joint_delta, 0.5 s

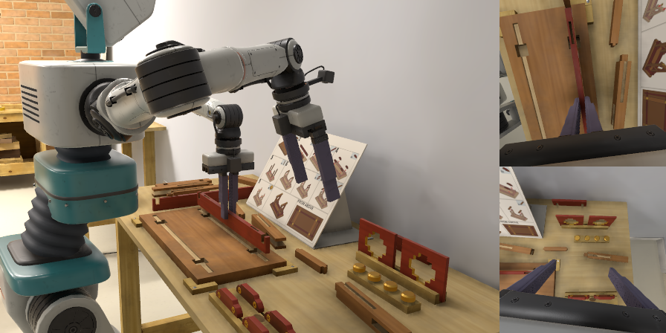R joints 39 106 -25 125 -83 81 -137, 366 -442 238, 30 -8 -95, -26 -97 0, 128. L joints 89 -1 -97 88 -91 82 -8, 386 -82 74, 0 0 -100, 99 -12 0, 12. Torso joints 337. Base. Camera -282 -1159 494, 55 80 -22, 83 -56 1

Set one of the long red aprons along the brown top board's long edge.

L485499486497486486504488 B500500500
